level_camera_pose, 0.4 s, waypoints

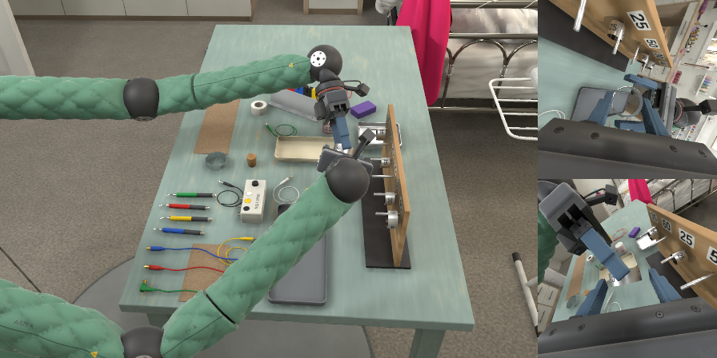R 142 806 968, 9 44 89, 94 25 -22, 72. L 144 795 986, 18 61 -77, 8 -79 -61, 49. Base. Camera 978, -2 67 74, 100 4 0
R536702492509544589594525478072 L536699496518561423508421439049 B500500500

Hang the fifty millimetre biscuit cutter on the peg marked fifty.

R535702492509544589594525478040 L536699496518561423508421439040
